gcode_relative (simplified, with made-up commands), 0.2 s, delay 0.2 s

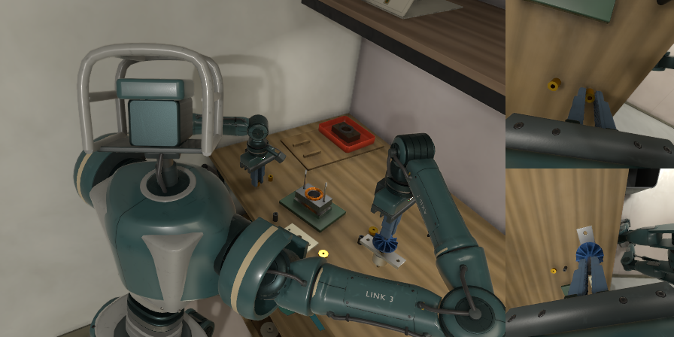R 330 -330 270, 0 0 -100, -98 18 0, 7. L 510 161 30, 0 0 -100, -99 16 0, 15. Base. Camera -341 -491 930, 62 49 -62, 62 -78 1

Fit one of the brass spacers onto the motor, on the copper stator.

T1 G91 G1 X0.0 Y0.0 Z0.0 A0.0 B0.0 C0.0 S0.2
T2 G91 G1 X0.1 Y0.3 Z37.8 A0.0 B0.0 C0.0 S9.7
